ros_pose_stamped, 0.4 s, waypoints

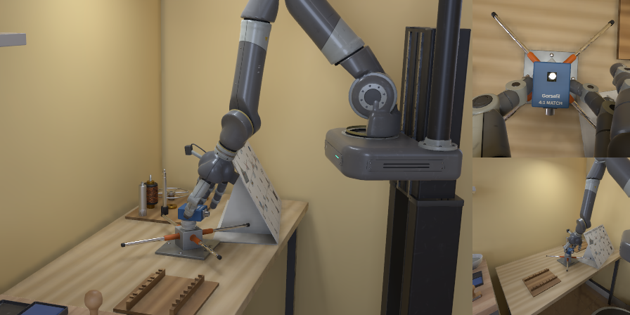R 516 -90 124, 44 -17 -88, -36 -93 0, 49, tips 0 -37 175, 30 95 177, 0 35 177, -30 97 176. Base. Camera 546 1617 656, -8 -97 -22, -100 8 2
pose: {position: {x: 0.5164, y: -0.0903, z: 0.1240}, orientation: {x: 0.955, y: -0.175, z: 0.237, w: 0.045}}
gripper: {position: 0.0488}
thumb: {thumb_x: 0.0000, thumb_y: -0.0372, thumb_z: 0.1751}
index: {index_x: 0.0303, index_y: 0.0950, index_z: 0.1766}
middle: {middle_x: 0.0000, middle_y: 0.0349, middle_z: 0.1772}
ring: {ring_x: -0.0303, ring_y: 0.0974, ring_z: 0.1756}
base: {forward: 0.0000, left: 0.0000, turn_left: 0.000}

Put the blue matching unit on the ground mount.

pose: {position: {x: 0.5164, y: -0.0903, z: 0.1199}, orientation: {x: 0.955, y: -0.175, z: 0.237, w: 0.045}}
gripper: {position: 0.0344}
thumb: {thumb_x: 0.0000, thumb_y: -0.0132, thumb_z: 0.1691}
index: {index_x: 0.0303, index_y: 0.0960, index_z: 0.1755}
middle: {middle_x: 0.0000, middle_y: -0.0031, middle_z: 0.1642}
ring: {ring_x: -0.0303, ring_y: 0.0974, ring_z: 0.1746}
